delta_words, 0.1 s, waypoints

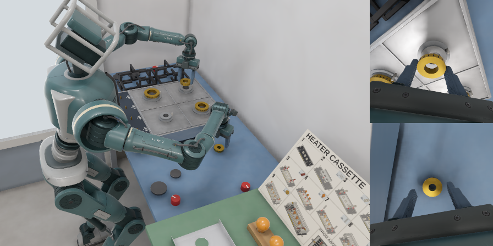R 216 1013 1144, 12 98 16, 81 0 -59, 65. L 55 918 1507, -6 98 -16, 94 0 -35, 56. Base. Camera 1066, 3 62 78, 100 -6 0

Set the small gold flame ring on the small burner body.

R right 1 down 21 tipaway 0 L right 3 down 7 tipaway 3 tipright 1 close 10 B500500500
